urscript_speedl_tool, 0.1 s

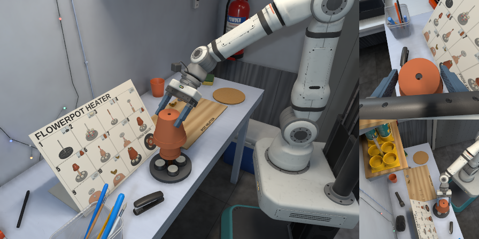R -38 466 676, -52 69 -50, -69 0 72, 81. Camera 1500, 0 57 82, 100 0 0

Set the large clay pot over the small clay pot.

speedl(in_tool([-0.066, 0.001, 0.060, 0.00, 0.00, 0.00]), a=5)
rq_move(91)
